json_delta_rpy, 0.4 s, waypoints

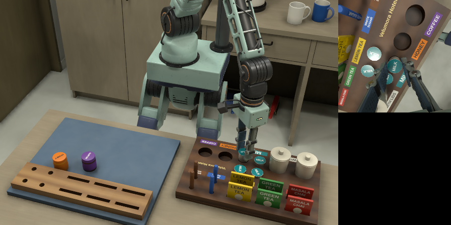R 378 304 73, 0 0 -100, -77 -63 0, 34. Base. Camera 1372 365 965, -76 -23 -61, -29 96 0

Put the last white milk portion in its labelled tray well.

{"arm": {"position": {"x": 0.2, "y": 0.5, "z": -10.2}, "rotation": {"roll": 0.1, "pitch": 0.0, "yaw": 0.0}, "grip": 0.21}}
